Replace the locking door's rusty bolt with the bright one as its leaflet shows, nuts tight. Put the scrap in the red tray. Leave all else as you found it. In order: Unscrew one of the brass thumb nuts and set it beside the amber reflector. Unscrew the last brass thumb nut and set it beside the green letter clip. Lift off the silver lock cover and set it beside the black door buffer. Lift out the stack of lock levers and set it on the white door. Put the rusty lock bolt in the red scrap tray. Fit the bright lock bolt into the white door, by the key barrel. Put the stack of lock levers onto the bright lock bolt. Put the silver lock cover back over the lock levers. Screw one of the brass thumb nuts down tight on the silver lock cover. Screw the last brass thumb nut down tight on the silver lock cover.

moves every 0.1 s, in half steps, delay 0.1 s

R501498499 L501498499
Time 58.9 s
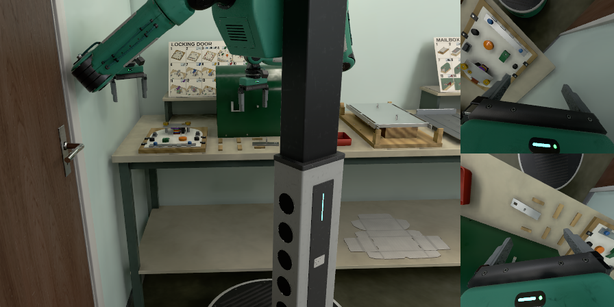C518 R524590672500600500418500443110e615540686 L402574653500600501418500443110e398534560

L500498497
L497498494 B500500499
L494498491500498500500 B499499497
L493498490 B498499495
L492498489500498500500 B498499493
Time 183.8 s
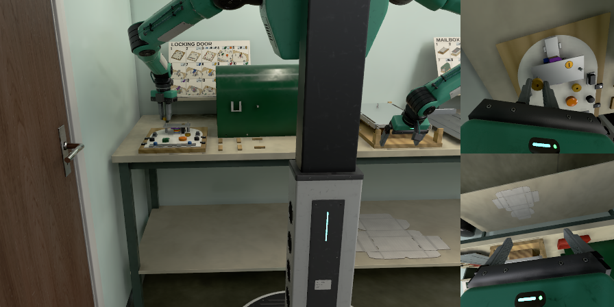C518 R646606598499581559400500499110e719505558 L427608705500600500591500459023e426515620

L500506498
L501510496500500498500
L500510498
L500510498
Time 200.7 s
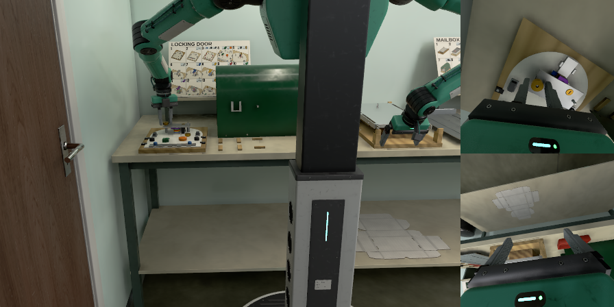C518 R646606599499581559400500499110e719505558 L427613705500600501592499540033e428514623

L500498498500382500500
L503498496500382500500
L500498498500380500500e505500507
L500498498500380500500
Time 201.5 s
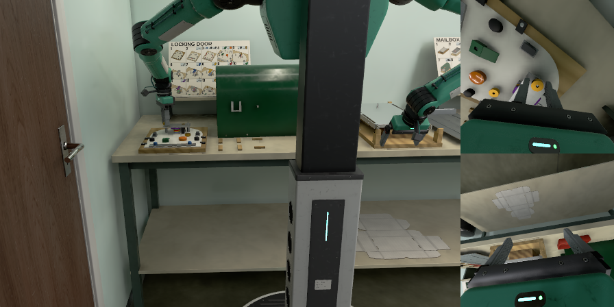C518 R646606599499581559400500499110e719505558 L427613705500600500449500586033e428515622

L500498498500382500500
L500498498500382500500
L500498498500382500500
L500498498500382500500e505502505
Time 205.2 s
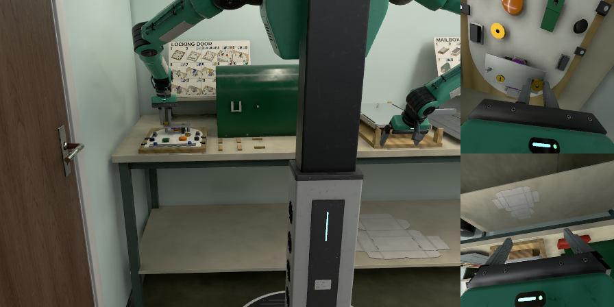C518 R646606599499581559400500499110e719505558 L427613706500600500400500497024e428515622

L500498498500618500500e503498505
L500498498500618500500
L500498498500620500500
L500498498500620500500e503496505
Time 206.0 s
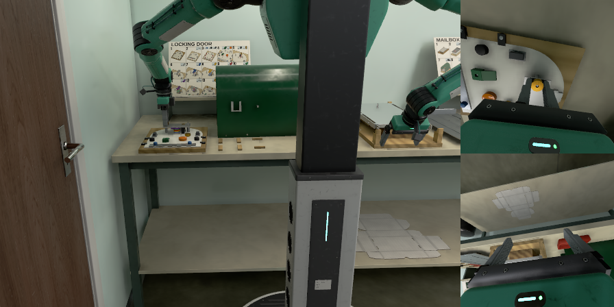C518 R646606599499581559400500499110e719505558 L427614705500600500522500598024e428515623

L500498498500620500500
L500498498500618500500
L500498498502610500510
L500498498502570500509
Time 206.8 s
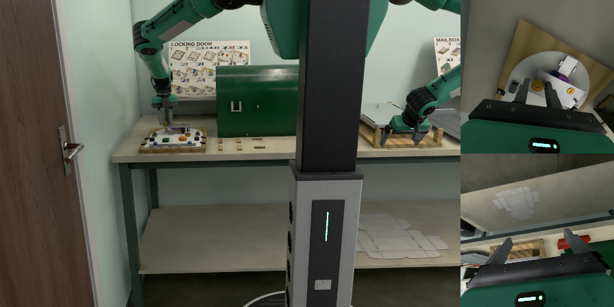C518 R646606599499581559400500499110e719505558 L427614706500600500596500527033e428514623

L501498496500408500500
L500496498500386500500
L500496498500382500500
L500498498500382500500e504502503
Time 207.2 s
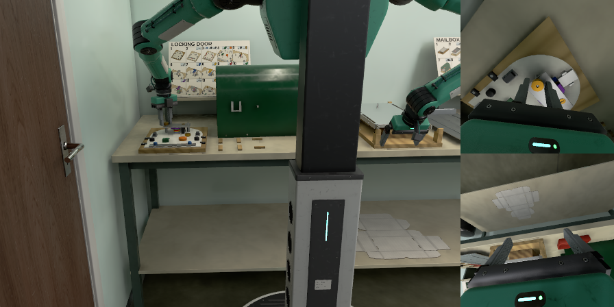C518 R646606599499581559400500499110e719505558 L427613705500600500568500573033e428514623

L500498498500382500500
L500498498500380500500
L501498496500380500500
L500498498500380500500e504500503
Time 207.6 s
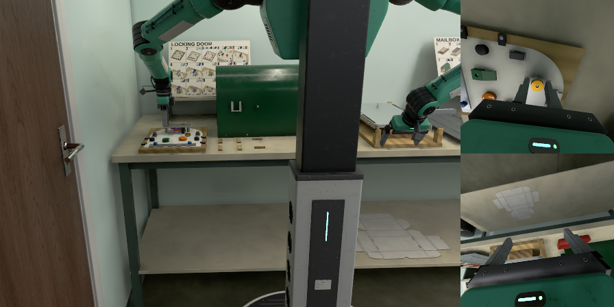C518 R646606599499581559400500499110e719505558 L427614705500600500479500598033e428515622

L500498500500382500500
L500498500500382500500
L501498496500382500500
L500496498500382500500e503500505
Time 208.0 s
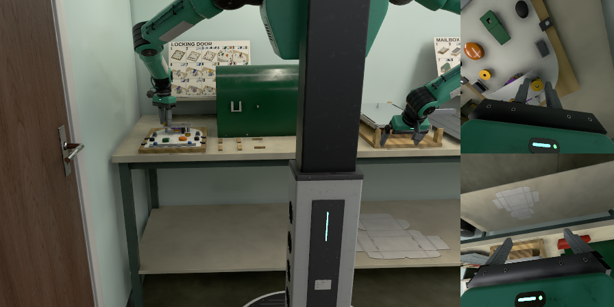C518 R646606599499581559400500499110e719505558 L427614705500600500418500557033e428515622

L500498498500382500500
L500498498500380500500
L501498496500380500500
L500498498500382500500e504504501
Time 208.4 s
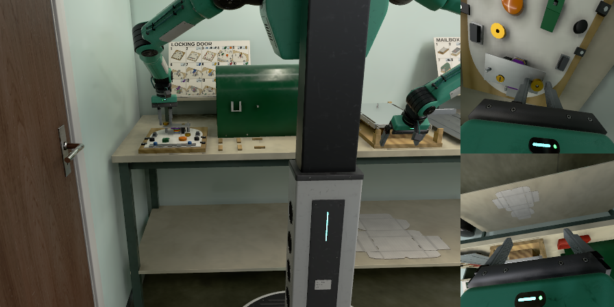C518 R646606599499581559400500499110e719505558 L427613705500600500407500465033e428516622

L500498498500382500500
L500498498500382500500
L501498496500380500500e502502500
L500498498502382500500
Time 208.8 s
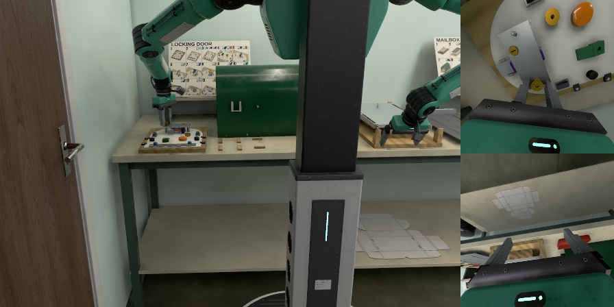C518 R646606599499581559400500499110e719505558 L427614705500600500465500406033e428517622

L500498498502382500500
L500498498500382500500e504504503
L502498498500380500500
L502498498500382500500
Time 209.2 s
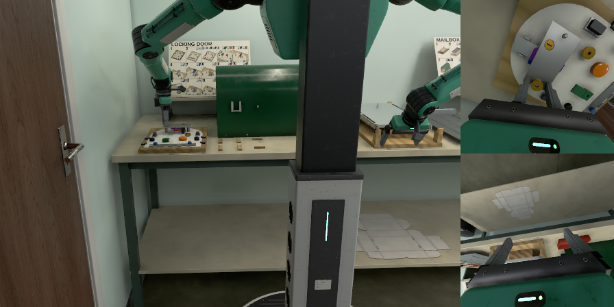C518 R646606599499581559400500499110e719505558 L427613705500600500549500413033e428517621

L500498498500390500500
L500498498500428500500e504500503
hold
L500496498502496500500
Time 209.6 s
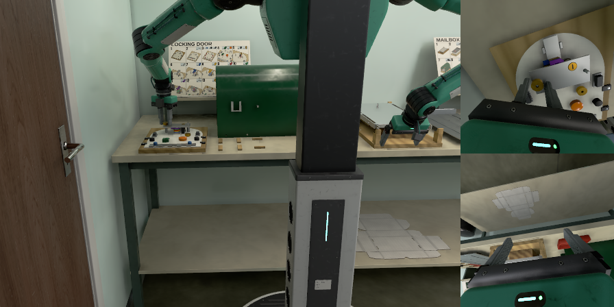C518 R646606599499581559400500499110e719505558 L427614705501600500591500459033e428518621

hold
L498498498500500500500
hold
hold
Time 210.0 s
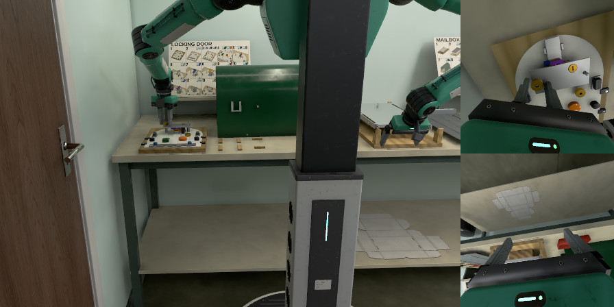C518 R646606599499581559400500499110e719505558 L427613705500600500591500459033e428518621

L500498498500502500481
L500498498500510500500
L500498498500546500500
L500498498500586500500
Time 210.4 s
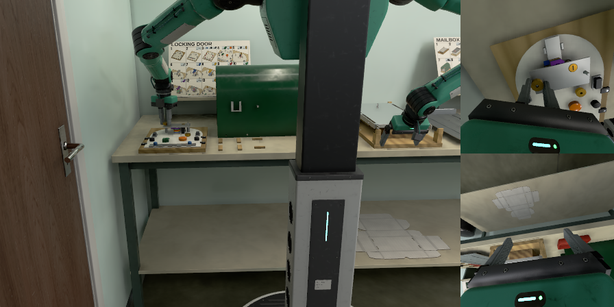C518 R646606599499581559400500499110e719505558 L427614705500600500589500454024e428518621

L500498498500610500500
L500498498500616500500e503492507
L500498498500616500500
L500498498500614500500
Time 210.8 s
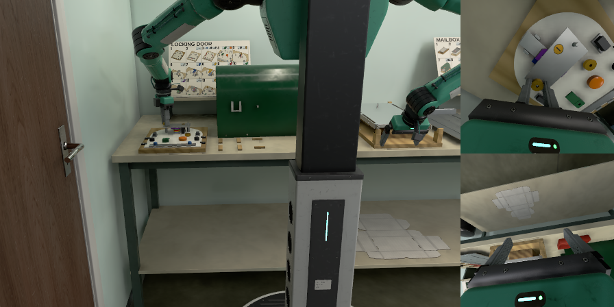C518 R646606599499581559400500499110e719505558 L427614705500600500540500408024e428517621

L500498498500616500500
L501498496500616500500
L501498496500616500500e501494504
L501498496500616500500
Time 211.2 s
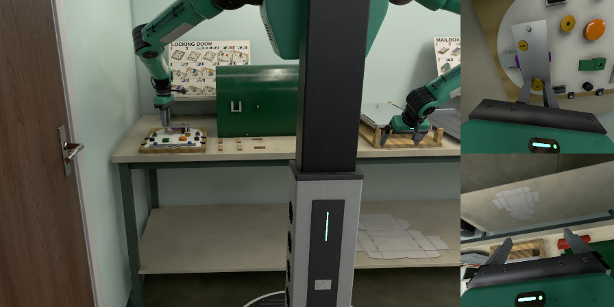C518 R646606599499581559400500499110e719505558 L427614706500600500459500409024e428517622

L501498496500616500500
L501498496500612500500
L501498496500592500500
L501498496500572500500e501494506
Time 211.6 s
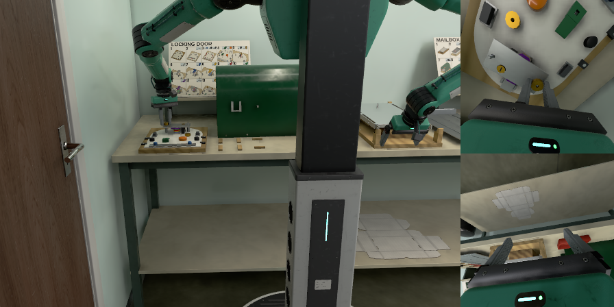C518 R646606599499581559400500499110e719505558 L427614706500600500405500468024e428516622

L501498496500560500500
L501498496500558500500
L501498496500558500500
L501498496500558500500
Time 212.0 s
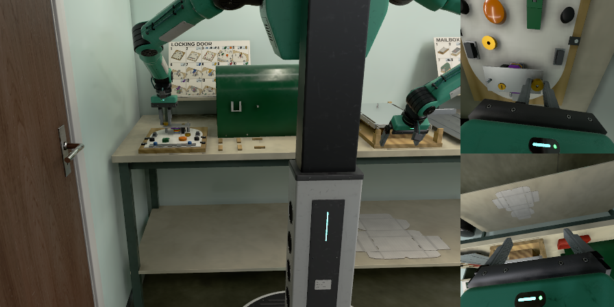C518 R646606599499581559400500499110e719505558 L427614706500600501401500516024e428515622

L501498496500556500500
L501498496500556500500
L501498496500558500500
L499498496500558500500
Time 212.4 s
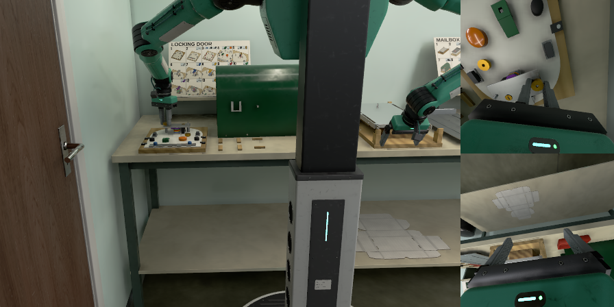C518 R646606599499581559400500499110e719505558 L427614706500600501416500554024e428515622

L499498496500558500500e503494507
L499498496500556500500
L499498496500544500500
L499498496500530500500
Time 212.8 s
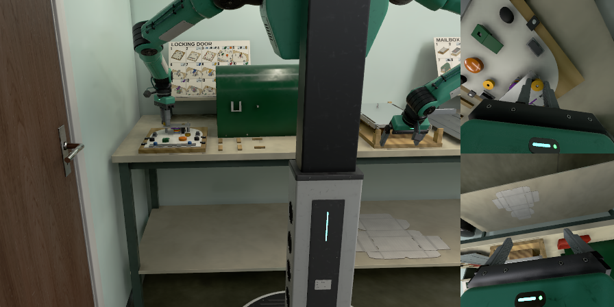C518 R647606599499581559400500499110e719505558 L427614706501600501444500583024e428515623

L500498498500486500500
hold
hold
hold
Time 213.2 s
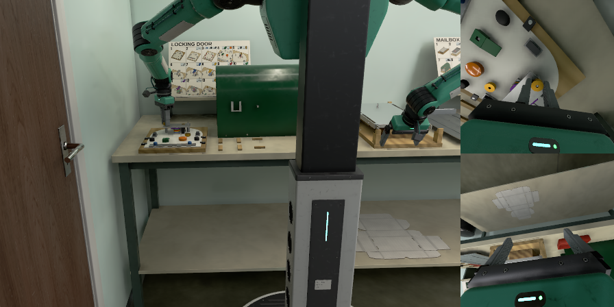C518 R646606599499581559400500499110e719505558 L427614706501600501445500584024e428515622

hold
L500498498500500500511
hold
hold
hold
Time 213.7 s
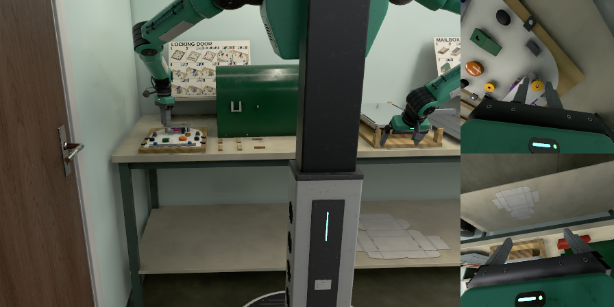C518 R646606599499581559400500499110e719505558 L427614706501600500445500584035e428515623

L500490498
L500476498
L508468491500482500500
L522468482500450500500
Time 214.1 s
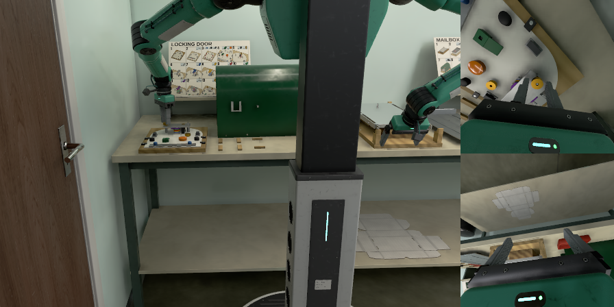C518 R646606599499581559400500499110e719505558 L427611706501600500444500583035e427514622

L541480469500424500500e478486479
L555498458500412500500e480492478
L564514453500406500500
L564522453500402500500
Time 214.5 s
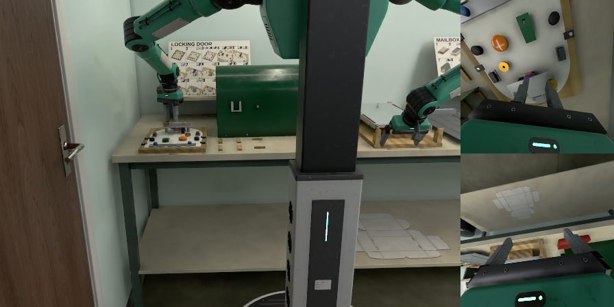C518 R646606598499581559400500499110e719505558 L436609699500600501409500542035e422511617

L559522457500402500500
L557526458498406500500
L550524463500420498500e503514496
L538518473500442500500e503510496
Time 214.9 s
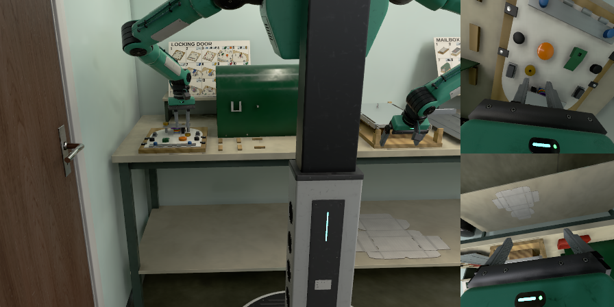C518 R646606599499581559400500499110e719505558 L449614690500600500403499475035e421514613

L521508484500464500500
L510504492
hold
hold
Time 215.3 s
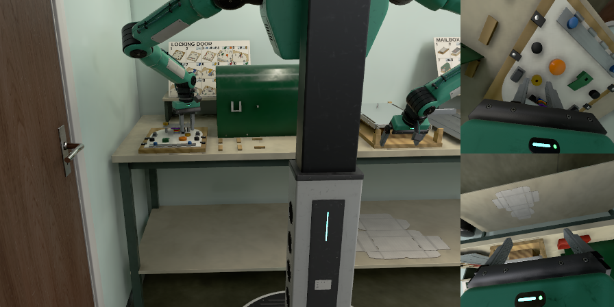C518 R647606599499581559400500499110e719505558 L453616687500600500411500455035e421516612

L500498498
L500504498
L500514500
L500522500500500498500
L502524500
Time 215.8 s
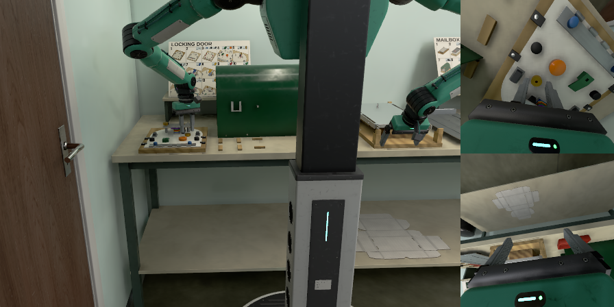C518 R647606599499581559400500499110e719505558 L453618688500600500411500455035e422517613

L502520500
hold
hold
L498498498
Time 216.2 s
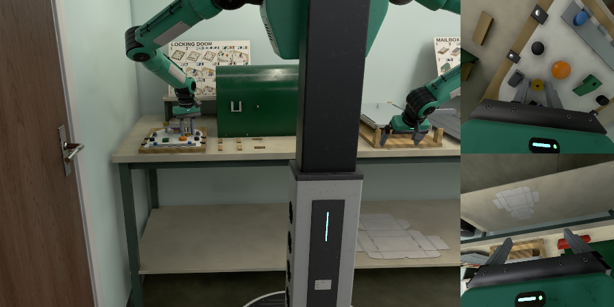C518 R646606599499581559400500499110e719505558 L453622688501600500411501455035e423519613

L498498498500498500479
hold
hold
hold
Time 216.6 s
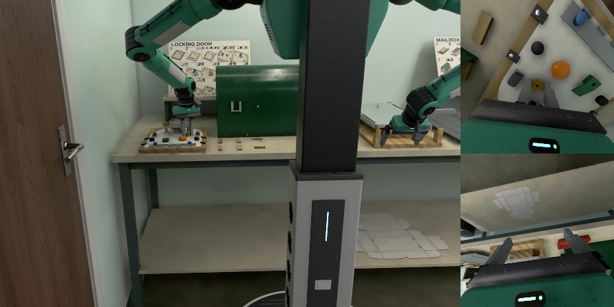C518 R646606599499581559400500499110e719505558 L453622688501600500411501454025e423519613

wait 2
L500492498
L500482498500496500500
L498472500500464500500
L498464500500430500500
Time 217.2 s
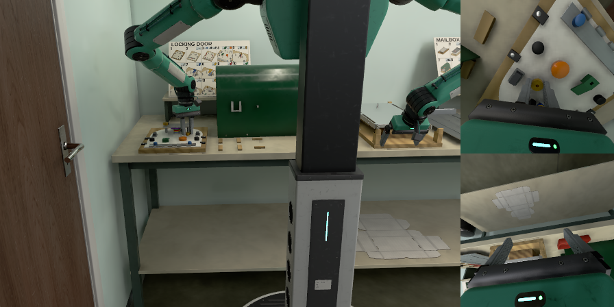C518 R646606599499581559400500499110e719505558 L453619688501600500416500445025e422518612

L496462499500410500500e489488494
L491464502500406500500e491488494
L478472510500420500500e494492497
L466480516500434500500e500496502
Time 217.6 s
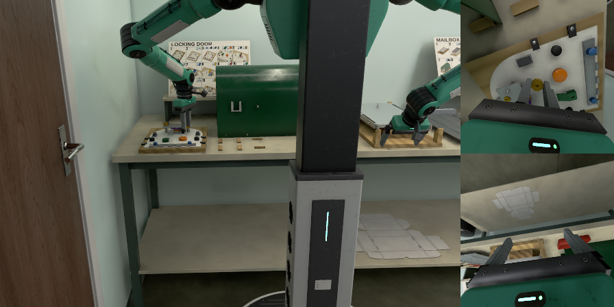C518 R647606598499581559400500499110e719505558 L450612689501600500464500407025e420516611

L464484528500428500500e506502509
L471486535500412500500e515508519
L482488539500402502500e520510524
L494486540500400502500e523510527
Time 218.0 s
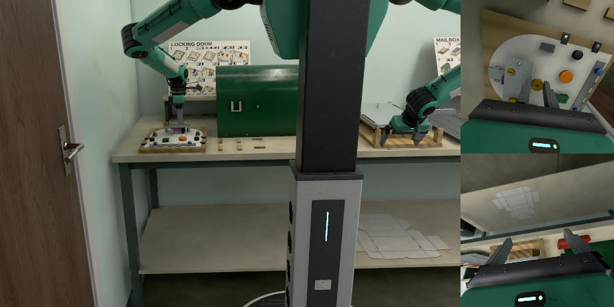C518 R646606599499581559400500499110e719505558 L444609696501600500524499403025e422516614

L517486540502408502500e529512530
L536486537502422502500e531512530
L541492528502440500500
L533498519500458500500
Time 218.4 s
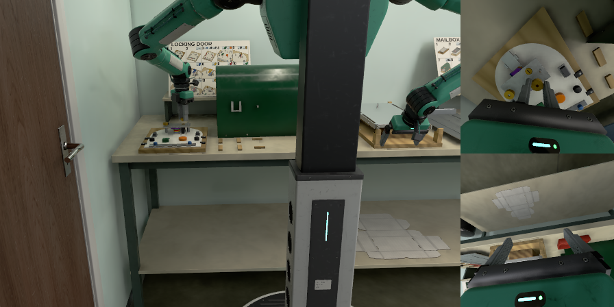C518 R646606599499581559400500499110e719505558 L449607704500600500570500428025e427518618

L519500508500478500500
hold
hold
hold
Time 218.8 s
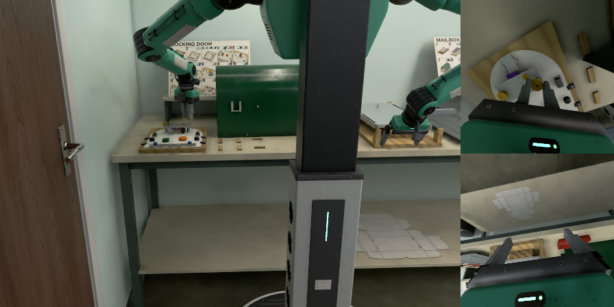C518 R646606599499581559400500499110e719505558 L452607705500600500579500439025e429520621

L500500498
L500506498
L500510498
L500510498
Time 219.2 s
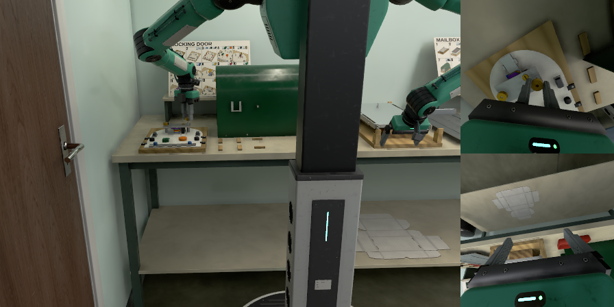C518 R647606599499581559400500499110e719505558 L452609705500600500579500439025e430520621

L498508500502500500500
L498508498
L500510498
L500510498
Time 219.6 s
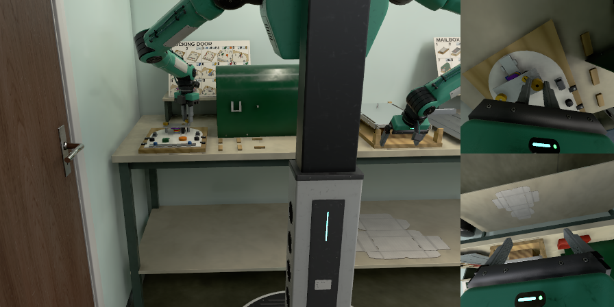C518 R647606599499581559400500499110e719505558 L452611706500600501579500439025e430521621

L500506498
L500502498
hold
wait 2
L498500498500548500500
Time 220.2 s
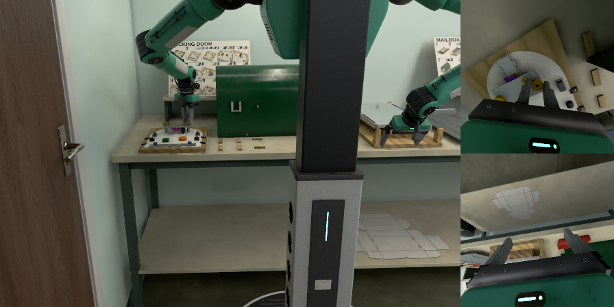C518 R647606599499581559400500499110e719505558 L452612706500600501579500439025e431522621

L498500498500596500500e500490508
L498500498500618500500
L498500498500618500500
L498500498500618500500
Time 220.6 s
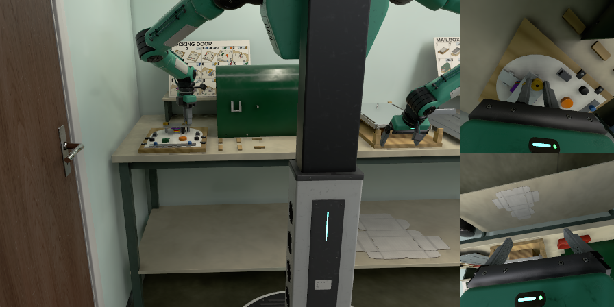C518 R647606598499581559400500499110e719505558 L452612706500600501536500407025e431520622

L498500498500618500500e498488508
L498500498500618500500
L498500498500620500500
L498500498502620500500
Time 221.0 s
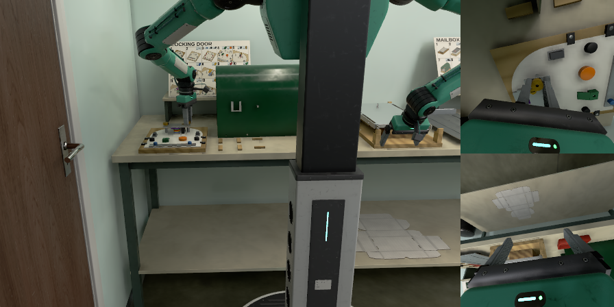C518 R647606599499581559400500499110e719505558 L452612706501600500454501411025e430519623

L498500498502618500500e501490506
L498500498500618500500
L498500498500620500500
L498500498500620500500
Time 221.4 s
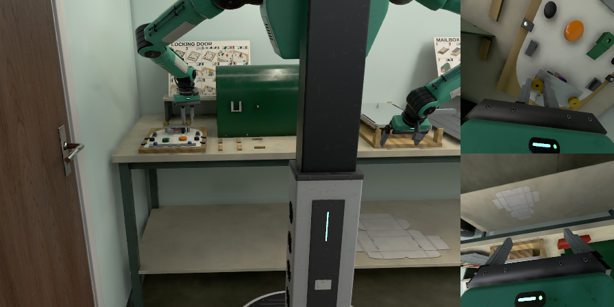C518 R647606598499581559400500499110e719505558 L452612706501600501403501478025e430517624

L498500498500620500500e501492506
L498500498502618500500
L498500498502618500500
L498500498500620502500e503492507
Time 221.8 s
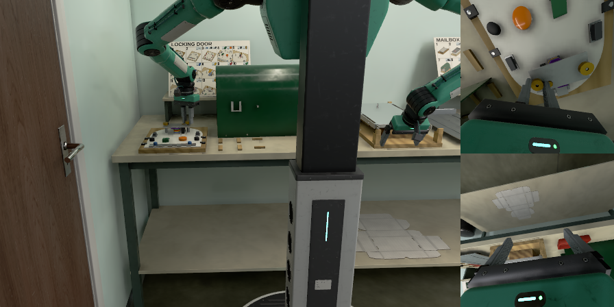C518 R647606599499581559400500499110e719505558 L452612706501600501420500559025e430515625

L498500498500620502500
L498500498502618500500
L498500498502618500500
L498500498502618500500e502494509
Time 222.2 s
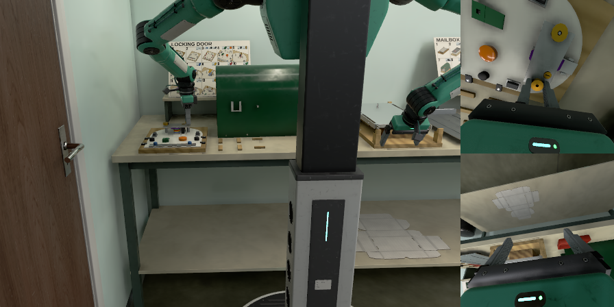C518 R647606599499581559400500499110e719505558 L452612706501600500503500600025e430514625

L498500498502620500500
L498498498502620502500
L498498498502618500500
L498498498500618500500e503494507
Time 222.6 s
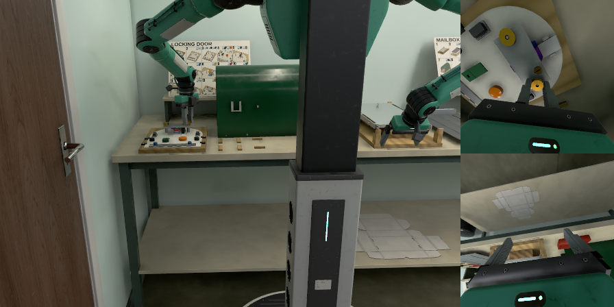C518 R647606599499581559400500499110e719505558 L452612706500600500571499571025e430513626

L498500498500612500510
L498500498500572500508
L498498498500528500500
hold
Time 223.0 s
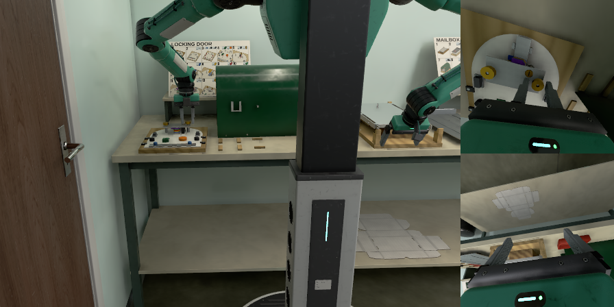C518 R647606599499581559400500499110e719505558 L452613705501600500600499506033e430512626

L500496500502492500500
L502498498502452500500
L500498498500408500500e504502503
L500498498500386500500
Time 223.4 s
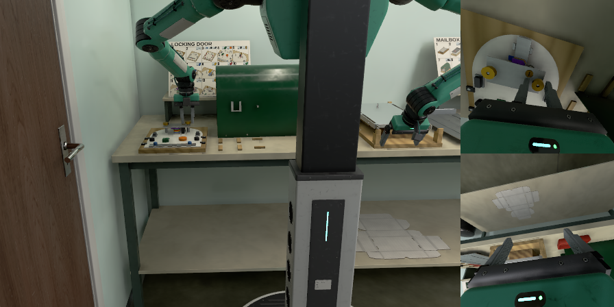C518 R647606599499581559400500499110e719505558 L452612706500600501599499517033e430512626

L500498500500380500500
L501500496500380498500
L500498498500380498500e502504500
L498498498500382500500
